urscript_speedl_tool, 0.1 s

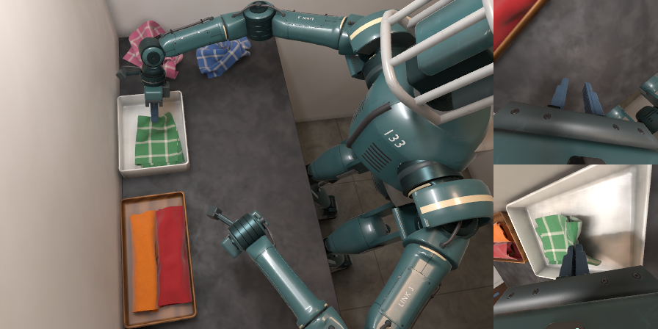R -216 996 606, -6 92 -39, -17 38 91, 3. L 49 957 240, 2 98 22, 71 -16 68, 29. Camera 1063, 5 91 42, 100 -6 0

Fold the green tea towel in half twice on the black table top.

speedl(in_tool([0.001, 0.027, 0.005, -0.03, 0.03, -0.01]), a=5) # right
rq_move(255) # right
speedl(in_tool([0.000, 0.000, 0.000, 0.00, 0.00, 0.00]), a=5) # left
rq_move(188) # left
